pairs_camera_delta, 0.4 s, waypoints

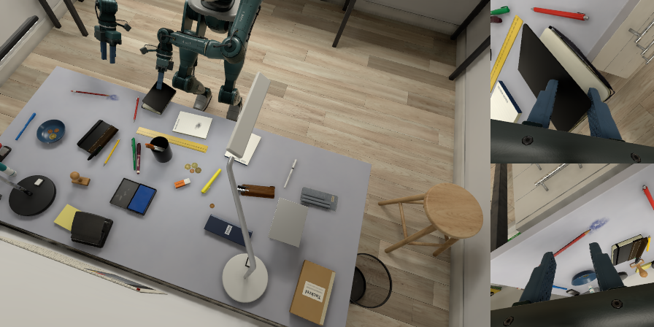R -592 -453 1276, -22 82 52, 83 44 -33, 42. L -383 -350 1321, -25 89 38, -18 -43 89, 36. Base. Camera 1111, 5 -42 -91

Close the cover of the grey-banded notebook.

R: position x=+2 y=+1 z=+0 rotation rx=-4.0 ry=+14.4 rz=+9.3 | L: position x=+8 y=-20 z=-30 rotation rx=+0.2 ry=+0.1 rz=-0.2 grip=-36
